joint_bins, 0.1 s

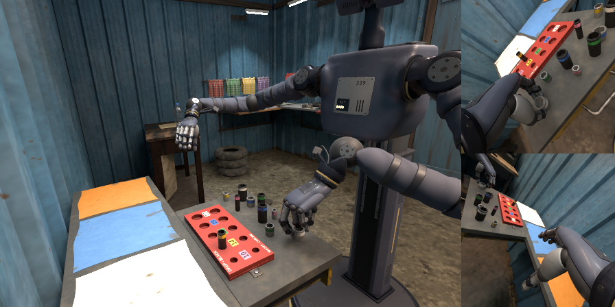R joints 24 70 -19 84 121 -64 -65, 527 -407 952, 20 28 -94, 53 77 34, 96, tips 15 -12 123, 21 106 124, 4 106 125, -13 107 122, -28 104 102. L joints 25 37 -47 125 23 -80 38, 449 109 836, 0 0 -100, -94 35 0, 24, tips 15 -27 124, 24 -66 125, 6 -66 125, -10 -40 59, -21 -40 53. Torso joints 680. Base. Camera 850 501 1207, -46 -84 -29, -87 50 -5

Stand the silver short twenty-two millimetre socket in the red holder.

128 128 128 128 128 128 128 255 128 128 128 128 128 128 128 128 128 128 128 128 128 128 128 133 128 129 131 133 122 129 25 128 128 128 128 128 128 128 128 128 128 128 128 128 128 128 128 128 128 128
